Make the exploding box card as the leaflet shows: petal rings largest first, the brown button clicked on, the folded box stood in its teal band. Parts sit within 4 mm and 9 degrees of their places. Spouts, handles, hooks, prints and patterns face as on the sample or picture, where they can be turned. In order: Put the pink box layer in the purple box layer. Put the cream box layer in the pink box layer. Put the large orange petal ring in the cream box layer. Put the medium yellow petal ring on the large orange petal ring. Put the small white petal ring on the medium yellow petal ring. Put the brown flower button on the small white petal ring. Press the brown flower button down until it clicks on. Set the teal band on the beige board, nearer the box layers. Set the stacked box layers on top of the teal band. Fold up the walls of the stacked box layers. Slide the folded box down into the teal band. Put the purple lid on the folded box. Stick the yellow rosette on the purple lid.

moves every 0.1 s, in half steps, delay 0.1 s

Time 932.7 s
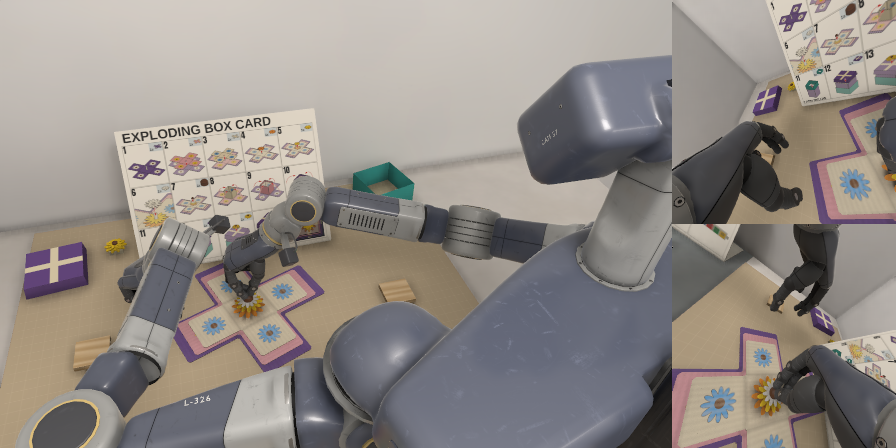C540 R460689425499600500400499496000t515543624i523552625m506548624r490541561l479540555e563652427 L425678407500600500580500441060t515491625i524415626m506416625r490460566l478461559e439626313

R504506499r500500501
R507486504499502498500
R513462509500504500500t500508497
R530450527501510502500t500506498i500499499m500499499r500500501
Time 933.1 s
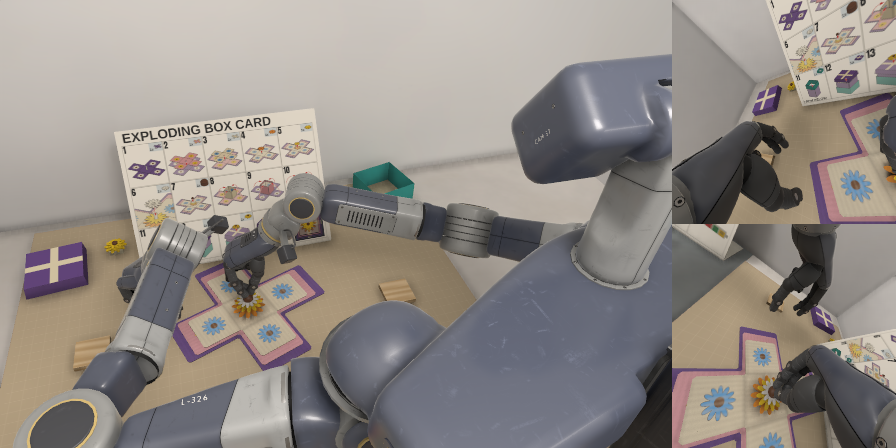C540 R460687426500600500400500497000t516543625i523552625m506549625r490541562l478540556e563651427 L425679408500600500580500441060t515491625i524415626m506416625r490460566l478461559e439626312

R555460549500520500500t500498499i500504500m500505500r500500502l501500501e542494532
R569478568500526500500t499490500i500510500m500512500r500499503l500500502e557504534
R573488575500528500500t499487500i500510500m500513500r500499503e560512529
R575494575500528500500e561514525
